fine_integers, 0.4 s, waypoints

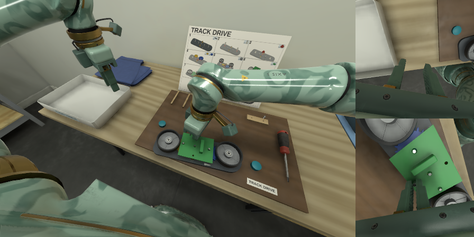R 402 44 62, 0 0 -100, -97 26 0, 7. L 408 351 191, 0 0 -100, -39 -92 0, 35. Base. Camera 177 28 425, 59 23 -78, 36 -93 0
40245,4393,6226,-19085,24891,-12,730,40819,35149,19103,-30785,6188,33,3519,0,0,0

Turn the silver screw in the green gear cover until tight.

40213,4377,6274,-5197,30992,36,28,40801,35130,19115,-30783,6188,32,3519,-6,-10,-1
